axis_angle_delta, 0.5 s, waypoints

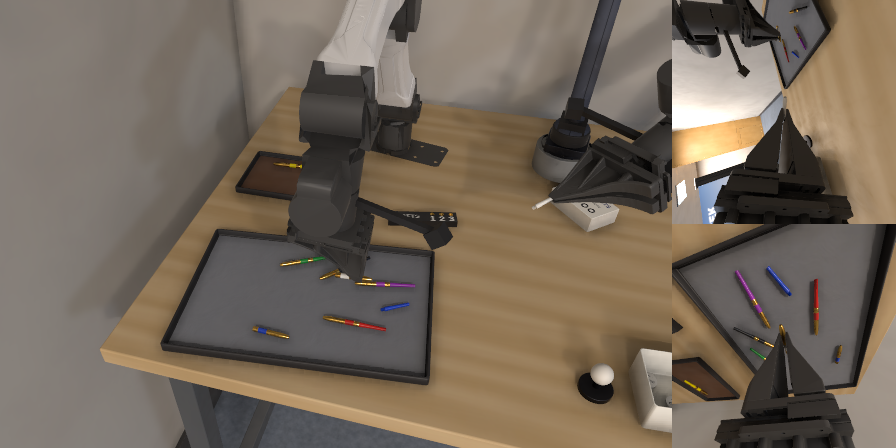R 456 -199 855, -1 -11 -99, 98 21 -4, 5. L 293 12 944, 74 -52 -43, -29 33 -90, 3. Camera 958 12 1398, -69 -33 -64, -43 90 0

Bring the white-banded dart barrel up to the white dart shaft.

right position: -4.8 3.4 2.5; rotation: 0.19 0.04 0.98 46.7; gripper: 0.1
left position: 0.0 0.0 0.0; rotation: 0.04 0.68 -0.73 0.1; gripper: 0.0
